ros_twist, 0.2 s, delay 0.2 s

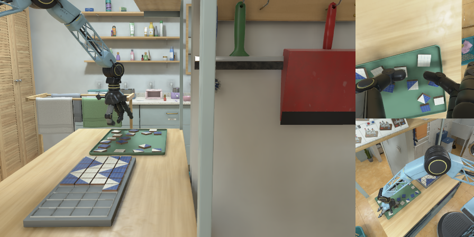R 565 644 61, 0 3 -100, 18 98 3, 39, tips 0 -32 158, 30 124 157, 0 30 160, -30 124 157. Camera 1041 -839 364, -10 98 -18, 99 10 0

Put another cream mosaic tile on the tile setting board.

twist: {linear: {x: -0.014, y: 0.043, z: -0.035}, angular: {x: 0.00, y: 0.00, z: 0.00}}
gripper: {position: 0.039}
thumb: {thumb_x: 0.000, thumb_y: 0.000, thumb_z: 0.000}
index: {index_x: 0.000, index_y: 0.000, index_z: 0.000}
middle: {middle_x: 0.000, middle_y: 0.000, middle_z: 0.000}
ring: {ring_x: 0.000, ring_y: 0.000, ring_z: 0.000}
